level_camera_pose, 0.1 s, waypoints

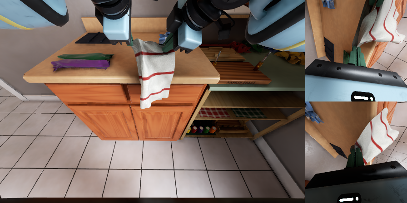R 46 131 356, -37 72 59, 0 63 -78, 2. L -74 115 362, 2 75 66, -3 66 -75, 2. Base. Head 0 49. Camera 1157, 0 75 66, 100 0 0
R511533339463572559500563422002 L481529341502575566497566425002 B500500500 E500500

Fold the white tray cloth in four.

R511538348463571560500565424005 L481534351503576565498565424000 E501500
